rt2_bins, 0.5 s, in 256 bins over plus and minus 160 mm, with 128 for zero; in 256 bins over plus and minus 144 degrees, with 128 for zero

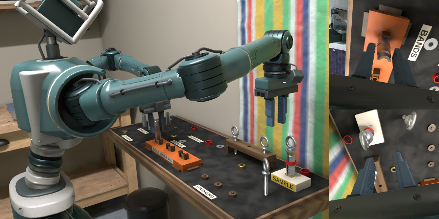R 509 -400 202, -1 0 -100, -100 1 1, 30. L 374 62 93, 1 -1 -100, 100 0 1, 28. Base. Camera -151 -1025 484, 44 86 -25, 88 -48 -8

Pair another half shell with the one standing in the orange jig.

0 128 128 128 128 128 128 186 128 128 136 128 128 128 163 128 128 128
